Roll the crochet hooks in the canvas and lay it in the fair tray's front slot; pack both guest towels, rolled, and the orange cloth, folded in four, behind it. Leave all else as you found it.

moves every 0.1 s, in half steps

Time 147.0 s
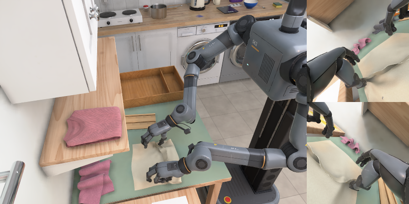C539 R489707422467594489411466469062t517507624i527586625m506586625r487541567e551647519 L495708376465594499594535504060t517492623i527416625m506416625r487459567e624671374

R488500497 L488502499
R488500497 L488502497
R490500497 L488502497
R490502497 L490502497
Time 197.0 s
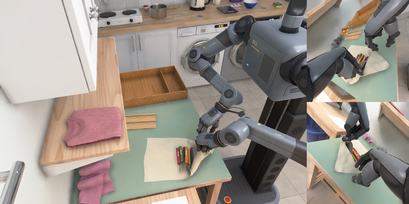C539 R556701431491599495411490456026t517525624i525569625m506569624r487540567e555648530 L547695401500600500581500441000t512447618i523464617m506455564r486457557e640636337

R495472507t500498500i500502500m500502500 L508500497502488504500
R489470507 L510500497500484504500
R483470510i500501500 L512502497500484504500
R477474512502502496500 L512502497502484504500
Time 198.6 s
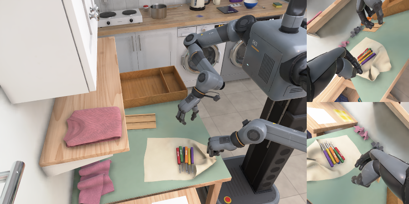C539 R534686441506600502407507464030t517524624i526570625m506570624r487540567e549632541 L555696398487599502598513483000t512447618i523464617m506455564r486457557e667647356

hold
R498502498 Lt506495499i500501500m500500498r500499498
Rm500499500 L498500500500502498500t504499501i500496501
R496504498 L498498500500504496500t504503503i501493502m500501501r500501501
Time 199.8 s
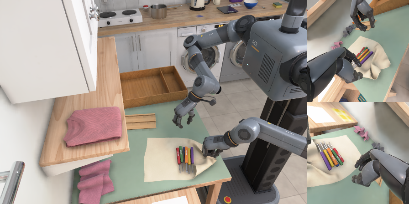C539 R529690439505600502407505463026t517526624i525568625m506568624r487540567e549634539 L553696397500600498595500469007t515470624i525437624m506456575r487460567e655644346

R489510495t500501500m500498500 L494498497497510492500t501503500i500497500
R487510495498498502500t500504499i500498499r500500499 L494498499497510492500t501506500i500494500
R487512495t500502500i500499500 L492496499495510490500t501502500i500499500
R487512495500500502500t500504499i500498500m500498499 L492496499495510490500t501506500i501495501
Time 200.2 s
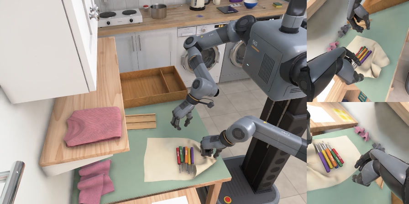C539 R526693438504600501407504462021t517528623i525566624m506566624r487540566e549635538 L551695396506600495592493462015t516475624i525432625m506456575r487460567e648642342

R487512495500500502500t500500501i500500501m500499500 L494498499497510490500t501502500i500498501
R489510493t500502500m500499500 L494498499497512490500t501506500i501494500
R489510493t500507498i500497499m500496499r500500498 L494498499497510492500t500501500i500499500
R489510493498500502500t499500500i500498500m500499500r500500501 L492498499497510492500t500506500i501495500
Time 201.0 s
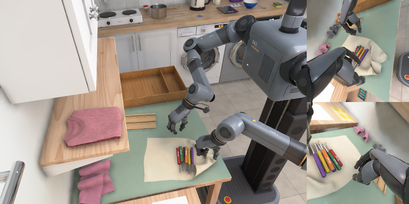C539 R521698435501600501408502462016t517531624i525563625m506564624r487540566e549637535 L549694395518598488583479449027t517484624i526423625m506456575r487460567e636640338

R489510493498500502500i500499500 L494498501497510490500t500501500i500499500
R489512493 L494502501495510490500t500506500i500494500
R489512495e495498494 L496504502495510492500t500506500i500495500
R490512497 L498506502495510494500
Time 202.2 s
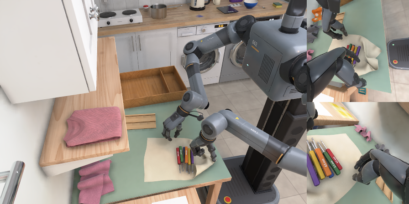C539 R514706432500600500408500461015t517531624i525563625m506563625r487540566e548639530 L548699396529591470564458436039t517492624i527416625m506456575r487460567e619642340

R494516497500500500500 L500512504495512494500
R496514498 L500514504493510493500
R498514500 L500516504495508494500
R500516500 L498520504498504498500
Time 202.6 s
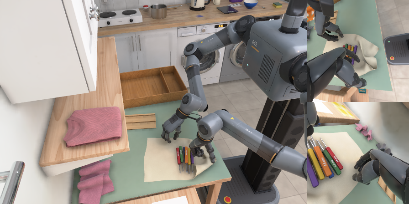C539 R513710432500600500408500461015t517531624i525563625m506563625r487540566e549640529 L548702397530588465558453433039t517492624i527416625m506456575r487460567e616643341

R500514500 L500522502
R500510500 L500518500500500500500
R500508500 L502516500
R500506500 L500514500
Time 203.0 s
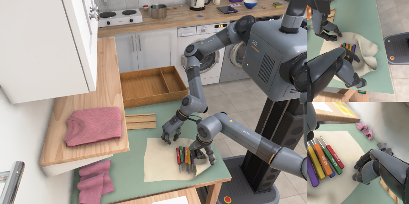C539 R513712431500600500408500461015t517531624i525563625m506563625r487540566e550642529 L548707397531588464558453433039t517492624i527416625m506456575r487460567e616645342

R500504500 L500510500
hold
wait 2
R500502500 L500502500
R500506500 L498506498
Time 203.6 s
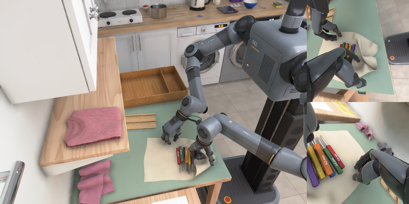C539 R513712431500600500408500461015t517531624i525563625m506563625r487540566e550642528 L548708397531588465558453433039t517492624i527416625m506456575r487460567e616645342

R500508500 L498508498
R500508500 L498508498
L500506498
R502504500t500500499 L500504498
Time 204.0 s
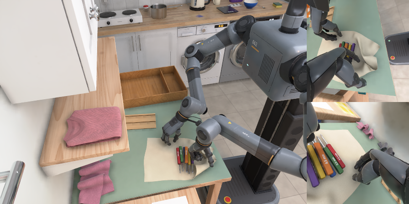C539 R513714431500600500408500461015t516531624i525563625m506563625r487540566e550643528 L547709397531588465558453433039t517492624i527416625m506456575r487460567e616646343

hold
R500502502 L500502500
L500502500
hold
L500502500
R500502500
hold
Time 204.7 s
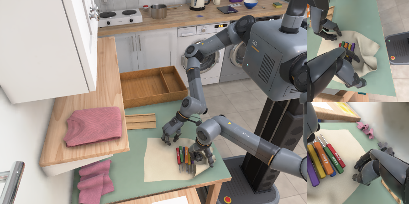C539 R513714431500600500408500461015t517531623i525563625m506563625r487540566e550643528 L547710397530588465558453433039t517492624i527417625m506456575r487460567e616646343

hold
Li500498500
hold
Rt500500501 L502502498
L502502496
Rm500500499 L504502496i500498499
L505502493
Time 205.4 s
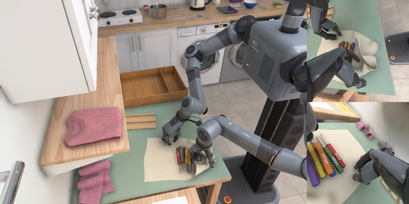C539 R513714431500600500408500461014t517531624i525563625m506562624r487540566e550643528 L548710396530589465558453433040t517492624i527416625m506456575r487460567e616646343

R500502500t501499500m500501500 L505502491
R500500500m500500501 L507502491
L509502491
L509500489i500500501
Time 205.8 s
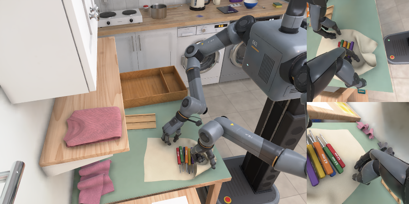C539 R513714432500600500408500461015t517531624i525563625m506563625r487540566e550643528 L549710394530589465558454433040t517492624i527415624m506456575r487460567e618645342

R500502500 L511502487
L513502487i500501501
L513502487
Rt500499500 L510502485
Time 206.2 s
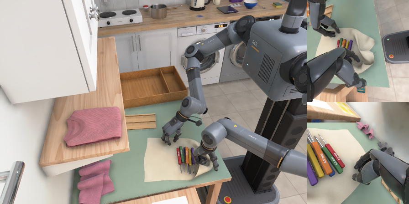C539 R513714432500600500408500461015t517531624i525563625m506563625r487540566e550643528 L551710392530589465558454433039t517492624i527416625m506456575r487460567e621643340

Rt499499500 L511502487
L511502487
L511502487
L511502487
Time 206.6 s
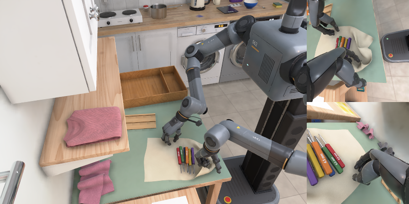C539 R513714431500600500408500461015t517531624i525563625m506562625r487540566e550643528 L554710389530589465558454433039t517492624i527416625m506456575r487460567e623641338

L511502487
Rm500500499 L511502487
L511502487i500501500
L513502487
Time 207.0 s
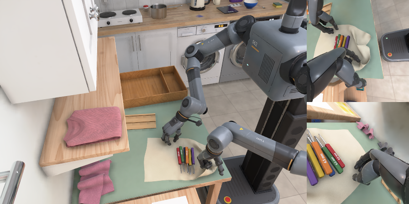C539 R513714432500600500408500461015t517531624i525563625m506562624r487540566e550643528 L556710386530589465558454433039t517492624i527416625m506456575r487460567e626639337

L513502487
Rm500500501 L511500487
L509500487
L509502489
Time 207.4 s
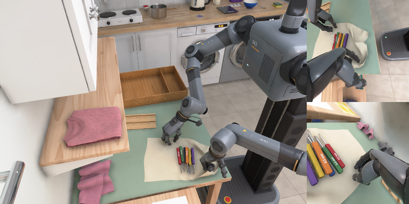C539 R513714431500600500408500461015t517531624i525563625m506562625r487540566e550643528 L558710383530588465558453433039t517492624i527417625m506456575r487460567e629636336

L511502489i500499500
L511502487i500499499
L511502487
L511502489
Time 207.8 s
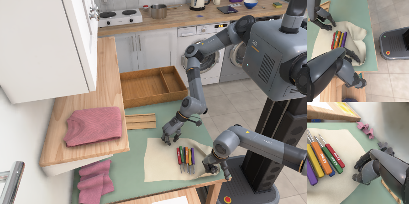C539 R513714431500600500408500461015t517531624i525563625m506562625r487540566e550643528 L560710381530589465558454433039t517492624i527416624m506456575r487460567e631634335

L511500487
L511500487
L509502489i500500501
Rm500501499 L509502489
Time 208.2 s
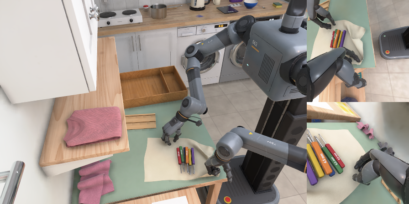C539 R513714432500600500408500461015t517531624i525563625m506562625r487540566e550643528 L562710378530589465558454433039t517492624i527416625m506456575r487460567e633631334

L509502489
L507502491
Rm500500501 L505502493
L506504495
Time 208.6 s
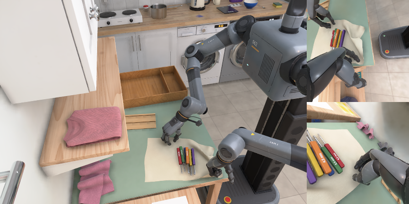C539 R513714432500600500408500461015t517531624i525563625m506563625r487540566e550643528 L564710377530589465558454433039t517492624i527415625m506456575r487460567e635629333

hold
Li500501500
hold
Rt500499500
L502502498
R500498500 L502500498
R500492498 L502496498
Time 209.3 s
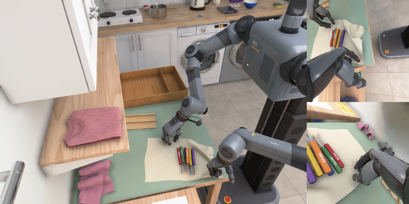C539 R513714432500600500408500461016t517530623i525563625m506563625r487540566e550643528 L564710377530589465558454433039t517492624i527416625m506456575r487460567e635629333

R500484498 L500488500
R500478500t500501500 L500482502
R500472500 L500480502
R502468500 L500478502
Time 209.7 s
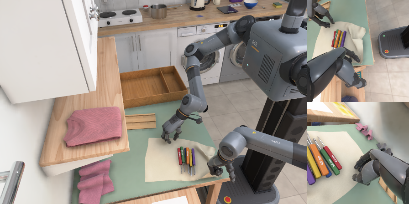C539 R513709431500600500408500461015t517531623i525563625m506563625r487540566e549641529 L564706377530588465558453433039t517492624i527416625m506456575r487460567e635627332

R512466497t500498500i500502500m500502500 L498482502502496504500
R523470494500498500500t500498500 L494488505507494509500
R533476493498498502500t500496500i500504500m500503500e498494502 L495494509511492511500
R543480491498498502500 L497496508511492511500
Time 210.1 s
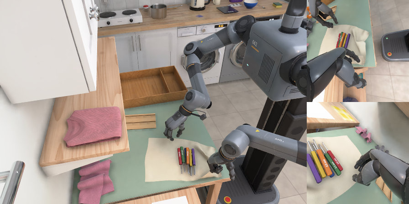C539 R518703430499600500408499460019t517529623i525565625m506565625r487540566e549640530 L563704378527591470563460433039t517492624i527416625m506456575r487460567e638624332

R549486489500496502500t500496500i500504500m500504500 L495498509509492511500
R549488489500496502500t500497500 L495498511509492513500
R549488489498498502500t500496500i500504500m500505500 L495498511511492513500
R551486487498498502500t500496500 L495498509511492511500
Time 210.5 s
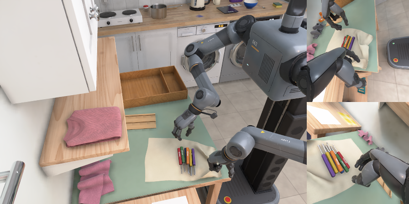C539 R529700428498600499409497458028t517525623i526569625m506569625r487540566e550642530 L562703380520596479570471435039t517492624i527416625m506456575r487460567e642622332

R549490487500496502500t500496500i500504500m500504500e501506488 L495498509509492511500
R547494485e500508484 L497500508509492511500
R546498481e504514479 L495500509511492513500
R548506477e505518475 L495498511511492513500
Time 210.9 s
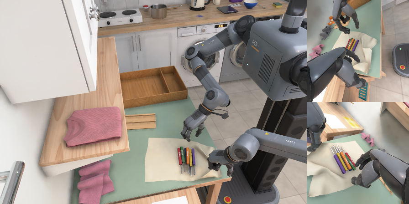C539 R539698425497600499410496457035t517521623i526573625m506573625r487540566e551644526 L561703383513598488576482437039t517492624i527416625m506456575r487460567e646622333

R544510475e507518471 L495498509509494513500
R544512475e509520471 L497500508509494511500
R542512478e509520471 L495500509509492511500
R538510478 L497498508509492509500
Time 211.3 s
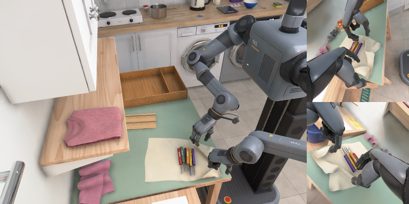C539 R549701419497600499410496457036t517521623i526573625m506573625r487540566e553648519 L559703385504600496580494440039t517492624i527416625m506456575r487460567e651624334

R530508481 L497498506507494507500
R525506485498500500500 L496500504507496507500
R519506490 L498500504505496506500
R515504492 L498500504502498504500
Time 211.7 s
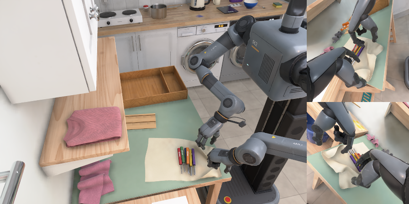C539 R554702416496600498410496457036t517521623i526573625m506573625r487540566e554651515 L558703386499600501582501443039t517492624i527416625m506456575r487460567e655625336

R510502495 L500500504502498502500
L500500500
hold
R500500500
hold
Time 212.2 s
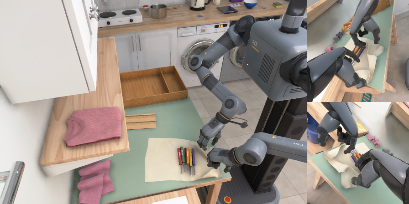C539 R556702415497600498410496457036t517521623i526573625m506573625r487540566e555652514 L558703387498600502583502444039t517492624i527416625m506456575r487460567e655626336

Li500498500m500500501
Lt500505500i501493501m500499511
Lt500512500i501485500m500490531
Lt500518498i501485499m500462545
Lt500516498i501486498m500441536
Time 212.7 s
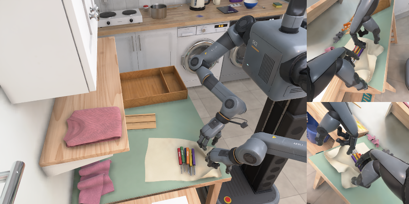C539 R556702415497600498410496457036t517521623i526573625m506573625r487540566e555652514 L558703387498600502583502444063t516503624i528402625m506445609r487460567e655626336

Lm500455516
Lm500473501
Li500499500m500489499
hold
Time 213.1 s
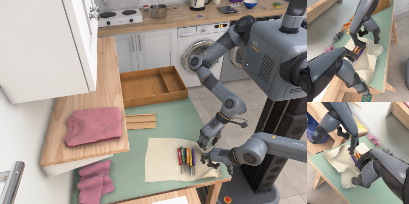C539 R556702415497600498410496457036t517521623i526573625m506573625r487540566e555652514 L558703387498600502583502444096t516513622i529394623m506396624r487460567e655626336

hold
Lt501499500
hold
R500502500 L500502502
hold
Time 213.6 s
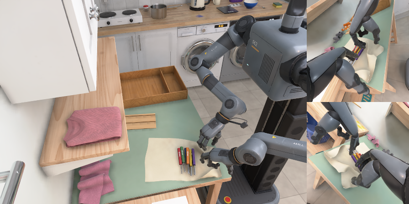C539 R556703415497600498410496457036t517521623i526573625m506573625r487540566e555652514 L558703387498600502583502444096t517512622i529395624m506393625r487460567e655626336

L500500500
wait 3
Lt500499501i500501500m500502500
L500502500
R500502500 L500504500t500497501i500502500m500504500
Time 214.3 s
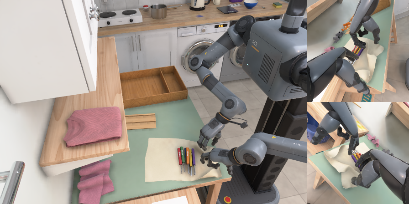C539 R556703415497600498410496457036t517521623i526573625m506573625r487540566e555652514 L558703387498600501583502444096t517511622i528400625m506395625r487460567e655626336

R500504500 L500504500500500502500
R500506500 L500504502t500495501i500501499m500504500
R502506500 L500504502t499495501i500497499m500501500
R502506502 L500506500t500489502i500499500m500504501r500500498
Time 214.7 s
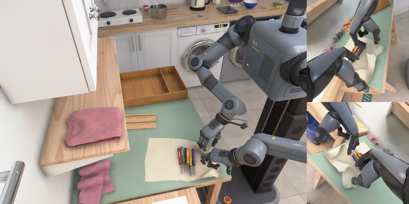C539 R556704415497600498410496457036t517521623i526573625m506573625r487540566e555652514 L558704387498600502583503444088t517505624i528403626m506399625r487460567e656627337

R500506502 L500506500t500496500i500497498m500504500r500501500
R498506500 L500506502t500497500i500504499m500505500r500500501
R500506500 L500506500t500499499i500506498m500504499r500500501
R502506500 L500506500t500497499m500505500
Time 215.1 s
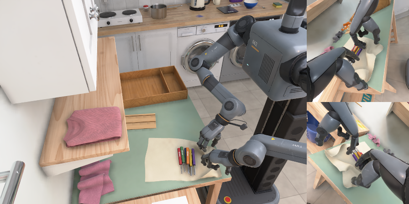C539 R556705415497600498410496457036t517521623i526573625m506573625r487540566e556653514 L558705387498600502583503444077t517500624i528409625m506404624r487460567e656628337

R500506500502498500500 L500506500t500497500i500500499m500505500
R500506500 L500506500t500495500i500504500m500505500
R500506500500500500500 L500506500t500495500i499506500m500505500
R500506502 L500506502m500505500
